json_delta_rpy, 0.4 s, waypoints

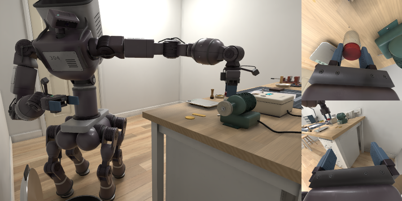R 525 178 821, 21 98 1, 98 -21 0, 94. L 377 896 849, 1 0 -100, 99 -13 1, 44. Camera 1245 645 1005, -97 -13 -22, -13 99 -1

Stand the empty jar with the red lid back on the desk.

{"right": {"position": {"x": 0.3, "y": -0.1, "z": 0.2}, "rotation": {"roll": 0.0, "pitch": 0.0, "yaw": 0.3}}, "left": {"position": {"x": 0.1, "y": 0.1, "z": 0.0}, "rotation": {"roll": -0.2, "pitch": -0.1, "yaw": -0.3}, "grip": 0.62}}
